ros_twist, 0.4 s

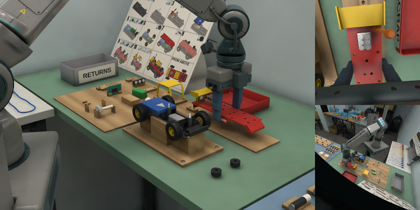R 208 -537 39, 0 1 -100, 53 -85 -1, 57. Base. Camera -752 -260 476, 92 -10 -39, -11 -99 -1

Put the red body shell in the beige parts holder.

twist: {linear: {x: 0.002, y: -0.004, z: -0.053}, angular: {x: 0.01, y: 0.00, z: 0.00}}
gripper: {position: 0.047}
cmd_vel: {linear: {x: 0.000, y: 0.000}, angular: {z: 0.000}}
